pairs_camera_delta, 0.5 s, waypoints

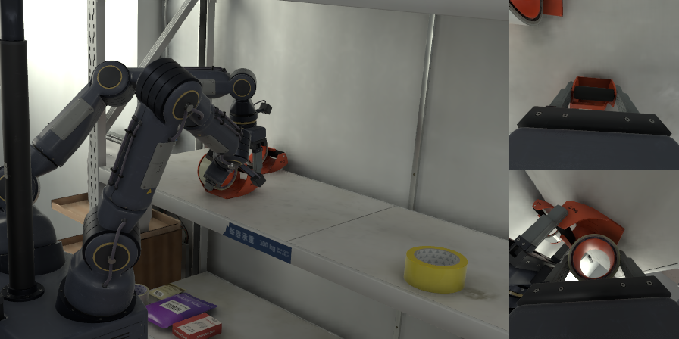R -84 3 1750, -18 24 96, -53 79 -30, 87. L -23 4 1814, 3 94 34, 71 22 -67, 73. Camera 543, 5 -96 -27

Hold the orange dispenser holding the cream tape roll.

R: position x=+30 y=+10 z=-28 rotation rx=-0.4 ry=+0.5 rz=-0.3 grip=-10 | L: position x=-1 y=+0 z=+0 rotation rx=-0.3 ry=+0.0 rz=+0.4 grip=-10
